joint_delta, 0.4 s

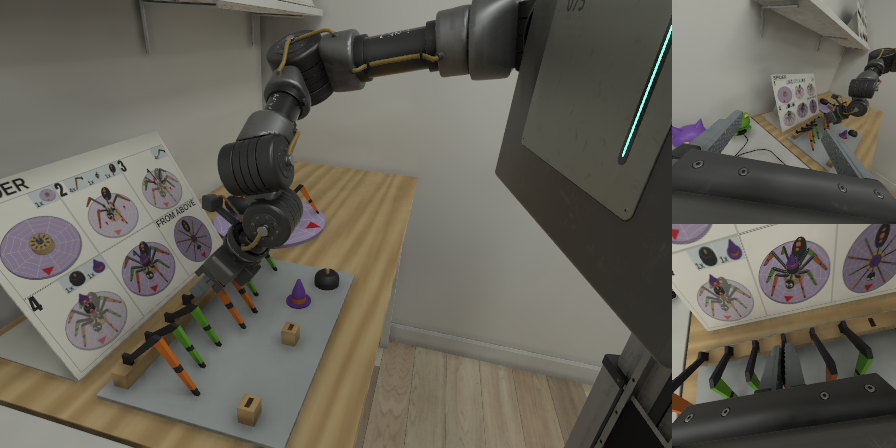R joints 80 20 -116 103 -66 -57 4, 568 -181 78, 64 -12 -76, -18 -98 0, 5. L joints 17 50 0 107 -54 18 -129, 545 293 306, 51 -85 -15, -86 -51 -4, 110. Torso joints 834. Base. Camera 316 362 485, 5 -90 -44, -100 -8 5

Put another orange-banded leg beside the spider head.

R590515461582429552634495 L501500500501500499501500 B500500500
